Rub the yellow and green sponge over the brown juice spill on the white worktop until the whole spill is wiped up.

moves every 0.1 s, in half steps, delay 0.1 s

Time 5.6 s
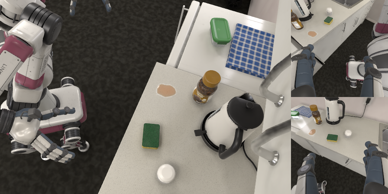C563 R452653297580560501510490401126t500425645i523574647m500574647r477574647e429622373 L453657431518564426403498475126t500576645i523426647m500426647r477426647e406663529

hold
R498496499e505500497 L498494499
R493484498500500498500e514496490 L494482500500500498500e493484496
R491470498501500498500e504484493 L491468498501500498500e483470492
R491458498501500498500e484468500 L491456496501500498500e481458488
R493450498e472460505 L493448498e480452485
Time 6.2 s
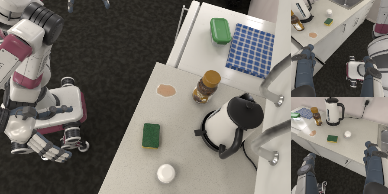C563 R451648297581559502509490401126t500425645i523574647m500574647r477574647e430621371 L452651430519565426403500475126t500576645i523426647m500426647r477426647e404660528

R498446500e482464503 L498446500e480450485
R502450501500500500500e498472499 L502450501e482452486
R502456500e503476497 L504458501e482454488
R502460500e501476498 L502460500e485458489
R502460501e496474501 L502460501e487460489
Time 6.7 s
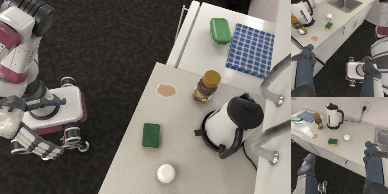C563 R450634297581559502509490401126t500425645i523574647m500574647r477574647e426612371 L451637430519565426403500475126t500576645i523426647m500426647r477426647e399647524

R502462501e496474501 L502464501e487460491
R502464501e498474500 L504464501e489462490
R504464501e498472500 L504464499e490460492
R504460501500500502500e500472500 L504462501e490458492
R502462501e502472500 L502464501e492460494
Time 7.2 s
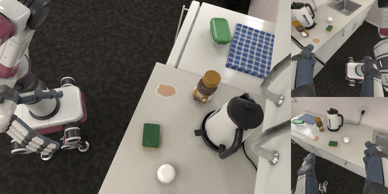C563 R451625297581559502509490401126t500425645i523574647m500574647r477574647e426604371 L452628430519565426403500475126t500576645i523426647m500426647r477426647e396636521

R504460501e498468500 L504462501499500502500e494462493
R506462500498500500500e495466503 L504462501e496460493
R504466501e504472501 L504468501e497464495
R502474501e510474498 L502476501e496468499
R502486500e508484498 L502488501
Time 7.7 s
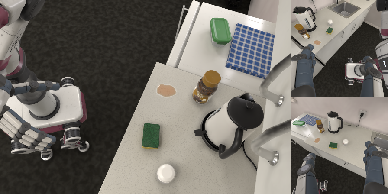C563 R452614297580560501509489401126t500425645i523574647m500574647r477574647e426596372 L453617431518564426403499475126t500576645i523426647m500426647r477426647e395625520

R502496500
L502500500500500502500
hold
hold
hold
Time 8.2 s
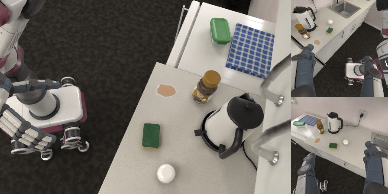C563 R452613297580560501509489401126t500425645i523574647m500574647r477574647e427595372 L454617431518565426403498475126t500576645i523426647m500426647r477426647e395623520

R507510496500500502500t500502500i500499500m500499500r500499500e494494501
R516522492t500510504i500495502m500495502r500495502e496496501
R529540484498500500500t500503501i500499500m500499500r500499500e504504499
R541556475t500510504i500495502m500495502r500495502
R553570472498502500500t500498498i500499499m500499499r500499499
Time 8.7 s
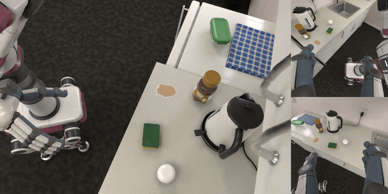C563 R457619295580561501510489401124t500430647i523571648m500571648r477571648e427594372 L453617431518565426403498475126t500576645i523426647m500426647r477426647e394623520

R559580471499502502500t500503501i500498501m500498501r500498501
R559584472t500510502i500495501m500495501r500495501
R559584479498502500500t500498499i500501499m500501499r500501499e544548487
R560584483496502501500t500504501i500498500m500498500r500498500e542554493
R561586488t500492496i500504498m500504498r500504498e537554501
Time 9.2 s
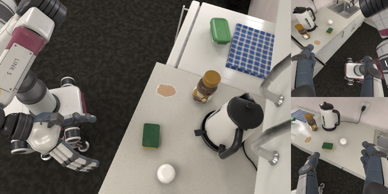C563 R472641288579562499509488401115t500435648i523567648m500567648r477567648e438604367 L453617430518565426403498475126t500576645i523426647m500426647r477426647e394623520

R561588497498502500500t500494497i500502499m500502499r500502499e532556504
R559588504498502500500e530562511
R558588510496502501500
R558588516
R556586525499500502500e502524524
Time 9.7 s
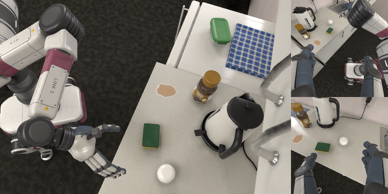C563 R489665288578563497508486401123t500429645i523570647m500570647r477570647e446620368 L453617431518565426403498475126t500576645i523426647m500426647r477426647e394623520

R556586533499500502500e490494519
R554582540498502500500e486482516
R549580547496502501500e485480514
R546576552e486478510
R545568555e490478501
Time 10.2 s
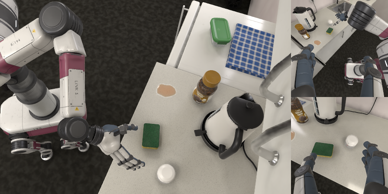C563 R502686296577564496507485401124t500428645i523570647m500570647r477570647e445620372 L453617431518565426403498475126t500576645i523426647m500426647r477426647e394623520

R535558547499500502500e493480496
R526546539e495482495
R518532529e497488495
R513520519498502500500e499494494
R506510509e500498498
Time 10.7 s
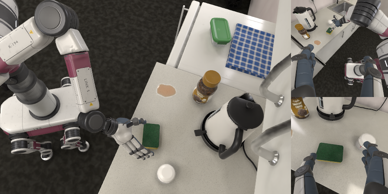C563 R511701309576564494507483402124t500428645i523570647m500570647r477570647e443616372 L453617431518565426403498475126t500576645i523426647m500426647r477426647e395623520

Re500498500
hold
hold
R506504509t500503500i500497500m500497500r500497500
R513510519t500504501i500499500m500499500r500499500e498496499
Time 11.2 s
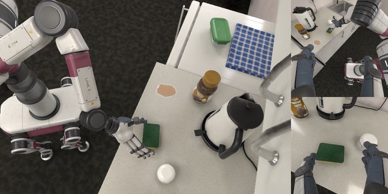C563 R511702309576564493506483402124t500428645i523570647m500570647r477570647e443616371 L453617431518565426403498475126t500576645i523426647m500426647r477426647e394623520

R522524529t500503500i500498500m500498500r500498500e499492490
R527534534t500504501e505496480
R521542524t500508502i500496501m500496501r500496501e511502477
R513542511t500501500i500499500m500499500r500499500e514508476
R505534503t500505501i500497501m500497501r500497501e514514482
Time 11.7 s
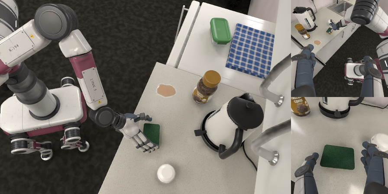C563 R517710316576564493506483402114t500435646i523566647m500566647r477566647e444615369 L453617431518565426403498475126t500576645i523426647m500426647r477426647e394623520

R502520501t500498500i500501500m500501500r500501500e509514494
R500508500t500496498i500501499m500501499r500501499e504508499
R500502500t500496498e502504500
Rt500497499e501502498
Rt500504500i500497500m500497500r500497500
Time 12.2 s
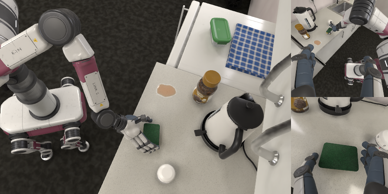C563 R517714316576564493506483402116t500433645i523566647m500566647r477566647e446618366 L453617431518565426403498475126t500576645i523426647m500426647r477426647e394623520

Rt500513500i500488500m500488500r500488500
Rt500512500i500488500m500488500r500488500
Rt500508500i500494500m500494500r500494500
R500500500t500500501i500501500m500501500r500501500
Rt500505501i500498501m500498501r500498501
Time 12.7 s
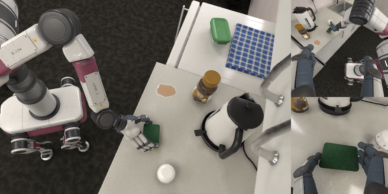C563 R517714316576564493506483402095t500443645i523556647m500556647r477556647e446618366 L453617431518565426403498475126t500576645i523426647m500426647r477426647e394623520

Rt500512501i500494501m500494501r500494501
Ri500493501m500493501r500493501
Rt500512500i500494500m500494500r500492500
Ri500495500m500495500r500492500
Rt500508500i500496500m500496500
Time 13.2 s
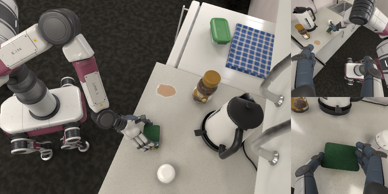C563 R517714316576564493506483402081t500451646i523550648m500550648r477553647e446618366 L453617431518565426403498475126t500576645i523426647m500426647r477426647e394623520

Rt500506499i500496499m500496499r500493500
Rt500503499i500498499m500498499
R500498502t500500499r500495500
R501490506500498500500r500494500
R504478515
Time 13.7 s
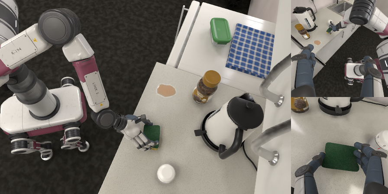C563 R517713316576564493506483402076t500452645i523546647m500546647r477551647e446617367 L453617431518565426403498475126t500576645i523426647m500426647r477426647e394623520

R512470540500496500500t500501500
R519468567500494500500e473458509
R525478589500494500500t500501500e473458507
R528488602502494500500r500496500e476472512 L500500500
R530498608500492502500t500501500e482486519
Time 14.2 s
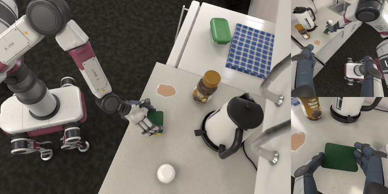C563 R522707333577564497510483402078t500450645i523546647m500546647r477550647e440609369 L453617430518565426403498475126t500576645i523426647m500426647r477426647e394623520

R529502606500490502500t500501500e488494518
R528506600500492500500e494502516
R523514591502492500500e500512516
R519524574502492500500t500501500e506518509
R515530552500494500500e512524505
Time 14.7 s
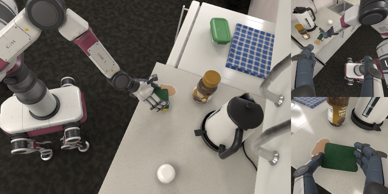C563 R529709359576565503518483403079t500449645i523546647m500546647r477550647e438609374 L453616431518565426403498475126t500576645i523426647m500426647r477426647e394623520

R510528530500496500500
R504520515
R499512504
hold
R500502500
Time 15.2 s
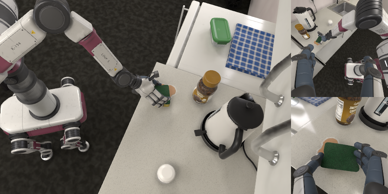C563 R531714365576565504520483404080t500449645i523546647m500546647r477551646e439614376 L453616431518565426403498475126t500576645i523426647m500426647r477426647e394623520

hold
hold
Re507492478
Re514486457
R502502500e516484448
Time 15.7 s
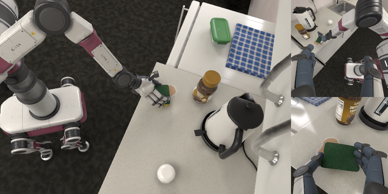C563 R531714365576565504520483403080t500449645i523546647m500546647r477551646e440613375 L453617431518565426403498475126t500576645i523426647m500426647r477426647e395623520

Re515488447
Re513488445
Re513492445
R502500501e512496451
R510500508500498500500
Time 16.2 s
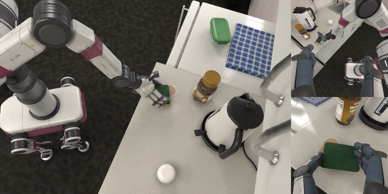C563 R531714365576565504520483403080t500449645i523546647m500546647r477551646e443610361 L453617431518565426403498475126t500576645i523426647m500426647r477426647e394623520

R522500515
R532502521
R542502526
R544502528
R545500530
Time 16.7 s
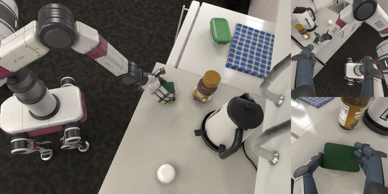C563 R539714370576565505520483404080t500449645i523546647m500546647r477551646e445613361 L453617431518565426403498475126t500576645i523426647m500426647r477426647e394623520

R538502536
R525502541
R501500543
R476500535
R459500517
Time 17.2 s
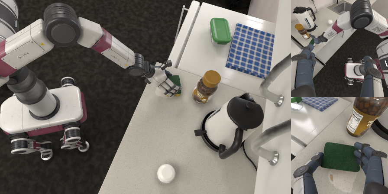C563 R545714379576565505521483404080t500449645i523546647m500547647r477551646e445620370 L453617431518565426403498475126t500576645i523426647m500426647r477426647e394623520

R453502495
R453502479
R455502470
R455502470
R458500474
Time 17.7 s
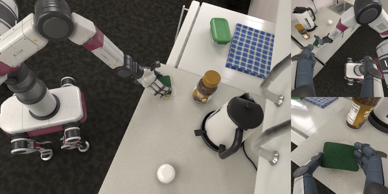C563 R533714378576564505520483404080t500449645i523546647m500546647r477551646e442612369 L453617431518565426403498475126t500576645i523426647m500426647r477426647e394623520

R468500479
R480502487 L500500500
R490502492
hold
hold
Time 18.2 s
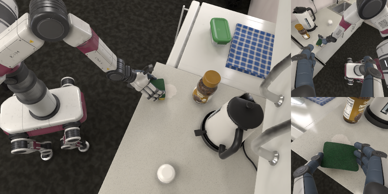C563 R525714373576565505521483404080t500449645i523546647m500546647r477551646e441608365 L453617431518565426403498475126t500576645i523426647m500426647r477426647e394623520

R502490491
R501480481
R499476457
R499476432
R500482411
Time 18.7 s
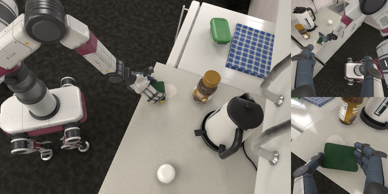C563 R525710367576565505520483404080t500449645i523546647m500546647r477550646e441605360 L453617431518564426403498475126t500576645i523426647m500426647r477426647e394623520

R499492401
R499500401
R499506409
R500514428
R499520447
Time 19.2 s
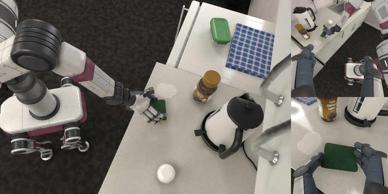C563 R525710342576565505521483404080t500449645i523546647m500546647r477550646e442603335 L453617431518565426403498475126t500576645i523426647m500426647r477426647e394623520

R499520465
R499516482
R500510494
hold
hold
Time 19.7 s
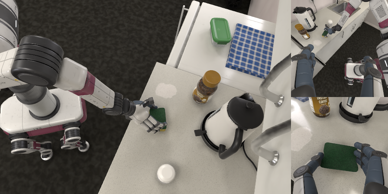C563 R525714335576565505521483404080t500449645i523546647m500546647r477550646e443606326 L453617431518565426403498475126t500576645i523426647m500426647r477426647e394623520

hold
Rt500501500i500502500m500502500r500498500
Rt500495501i500508501m500508501r500504501
Rt500488500i500515500m500515500r500511500
Rt500488500i500516500m500516500r500512500
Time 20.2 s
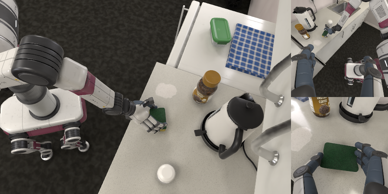C563 R525714335576565505521483404083t500447645i523548647m500548647r477552647e443606326 L453617431518565426403498475126t500576645i523426647m500426647r477426647e394623520

Rt500488499r500511499
Rt500493499r500506499
Rt500497500r500502500
Rt500499500
hold
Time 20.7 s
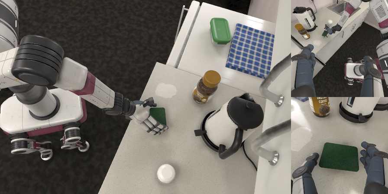C563 R525714335576565505521483404112t500434645i523564647m500564647r477565646e443606326 L453617431518565426403498475126t500576645i523426647m500426647r477426647e394623520

hold
R498494500t500494500i500506500m500506500r500506500
R496484499
R489466499
R481446499r500501500
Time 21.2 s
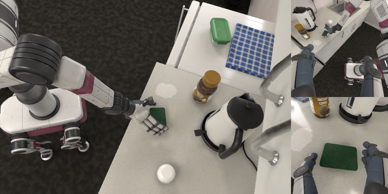C563 R524711335576565505521483404122t500429645i523569647m500570647r477570646e442605326 L453617431518565426403498475126t500576645i523426647m500426647r477426647e394623520

R469432500t500496500i500504500m500504500r500504500e454440508
R454426499t500496500
R452432498
R456446497i500501500
R468462498
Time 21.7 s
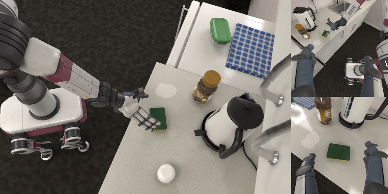C563 R514694335576564505520483404126t500425645i523574647m500574647r477575646e430590327 L453617431518565426403498475126t500576645i523426647m500426647r477426647e394623520

R479474497
R489486499
hold
R500500500
hold
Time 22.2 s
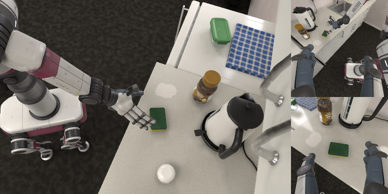C563 R510689334576565505520483404126t500424645i523574647m500574647r477574646e423584326 L453617431518565426403498475126t500576645i523426647m500426647r477426647e394623520

hold
hold
hold
hold
hold
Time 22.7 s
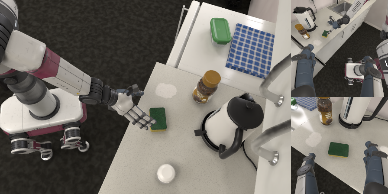C563 R510689334576565505521483404126t500424645i523574647m500574647r477574646e423584326 L453617431518565426403498475126t500576645i523426647m500426647r477426647e394623520

hold
hold
hold
hold
hold
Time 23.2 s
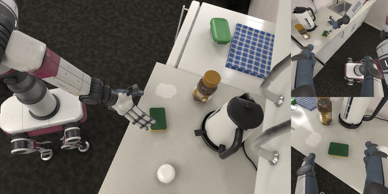C563 R510689334576565505521483404126t500424645i523574647m500574647r477574646e423584326 L453617431518565426403498475126t500576645i523426647m500426647r477426647e394623520

hold
hold
hold
hold
hold
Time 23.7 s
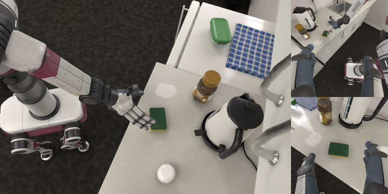C563 R510689334576565505521483404126t500424645i523574647m500574647r477574646e423584326 L453617431518565426403498475126t500576645i523426647m500426647r477426647e394623520

done
